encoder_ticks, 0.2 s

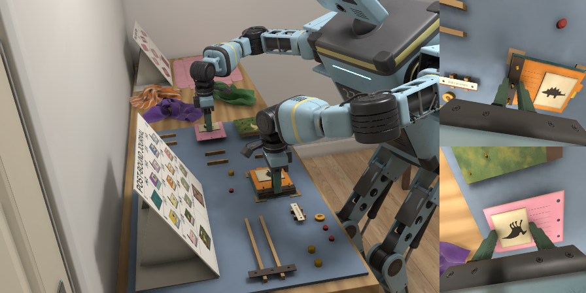R joints 106 77 -84 105 85 -84 46, 459 -452 43, 1 0 -100, 31 95 0, 67. L joints 124 21 -106 101 -88 76 61, 477 62 40, 0 1 -100, -31 -95 -1, 19. Torso joints 375. Base. Camera 1072 1084 763, -35 -83 -44, -90 43 -9
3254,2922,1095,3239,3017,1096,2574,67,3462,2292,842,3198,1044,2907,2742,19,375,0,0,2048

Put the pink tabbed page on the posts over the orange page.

3309,2916,1069,3261,3034,1070,2601,58,3462,2291,842,3197,1043,2907,2741,32,374,0,0,2048
